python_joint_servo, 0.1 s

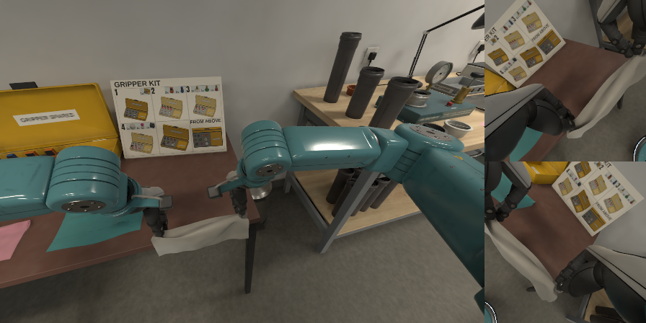R joints 89 33 -80 124 62 -94 81, 426 -82 113, -25 0 -97, 96 11 -25, 0, tips 13 42 124, 22 50 125, 5 51 125. L joints 104 38 -97 126 69 -81 86, 422 104 110, -26 0 -97, -96 9 26, 0, tips 15 -40 125, 22 -51 126, 5 -48 124. Torso joints 255. Base. Head -14 41. Camera 171 -21 498, 73 -19 -66, -25 -97 0
right.servo_j([1.549, 0.584, -1.388, 2.166, 1.088, -1.644, 1.414])
right.gripper.move(0.000)
right.move_thumb(0.013, 0.042, 0.124)
right.move_index(0.022, 0.050, 0.125)
right.move_middle(0.005, 0.051, 0.125)
left.servo_j([1.820, 0.664, -1.685, 2.203, 1.201, -1.422, 1.496])
left.gripper.move(0.000)
left.move_thumb(0.015, -0.040, 0.125)
left.move_index(0.022, -0.051, 0.126)
left.move_middle(0.005, -0.048, 0.124)
torso.move(0.255)
base.move(0.000, 0.000, 0.000)
head.move(-0.250, 0.720)

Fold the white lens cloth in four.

right.servo_j([1.501, 0.590, -1.412, 2.173, 1.068, -1.626, 1.424])
right.move_thumb(0.020, 0.077, 0.105)
right.move_index(0.018, 0.025, 0.112)
right.move_middle(0.005, 0.039, 0.118)
left.servo_j([1.773, 0.664, -1.709, 2.215, 1.168, -1.408, 1.516])
left.move_thumb(0.020, -0.078, 0.104)
left.move_index(0.018, -0.025, 0.113)
left.move_middle(0.005, -0.039, 0.119)
head.move(-0.252, 0.720)
